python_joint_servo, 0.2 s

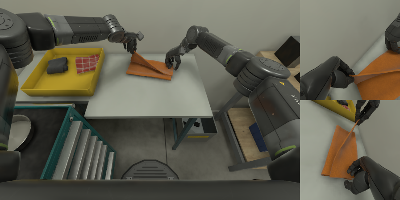R joints 78 18 -81 43 95 -60 -36, 641 -130 26, -8 -11 -99, 57 81 -14, 22, tips 15 28 124, 21 65 125, 4 65 125, -12 66 122, -28 68 110. L joints 102 20 -120 67 76 -33 48, 679 93 106, 13 -3 -99, -95 27 -14, 0, tips 14 -41 125, 22 -53 126, 4 -45 124, -13 -47 122, -28 -49 109. Torso joints 333. Base. Head 0 55. Camera 73 0 532, 56 0 -83, 0 -100 0
right.servo_j([1.365, 0.323, -1.407, 0.755, 1.651, -1.051, -0.625])
right.gripper.move(0.022)
right.move_thumb(0.015, 0.028, 0.124)
right.move_index(0.021, 0.065, 0.125)
right.move_middle(0.004, 0.065, 0.125)
right.move_ring(-0.012, 0.066, 0.122)
right.move_little(-0.028, 0.068, 0.110)
left.servo_j([1.773, 0.341, -2.095, 1.168, 1.335, -0.579, 0.839])
left.gripper.move(0.000)
left.move_thumb(0.014, -0.041, 0.125)
left.move_index(0.022, -0.053, 0.126)
left.move_middle(0.004, -0.045, 0.124)
left.move_ring(-0.013, -0.047, 0.122)
left.move_little(-0.028, -0.049, 0.109)
torso.move(0.333)
base.move(0.000, 0.000, 0.000)
head.move(0.001, 0.960)

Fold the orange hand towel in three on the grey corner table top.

right.servo_j([1.379, 0.342, -1.408, 0.797, 1.644, -1.066, -0.595])
right.gripper.move(0.053)
right.move_thumb(0.015, 0.014, 0.124)
right.move_index(0.021, 0.086, 0.124)
right.move_middle(0.004, 0.085, 0.124)
right.move_ring(-0.012, 0.080, 0.122)
right.move_little(-0.028, 0.081, 0.110)
left.move_thumb(0.017, -0.060, 0.117)
left.move_index(0.020, -0.040, 0.121)
left.move_middle(0.005, -0.044, 0.123)
left.move_ring(-0.013, -0.048, 0.122)
left.move_little(-0.027, -0.049, 0.109)
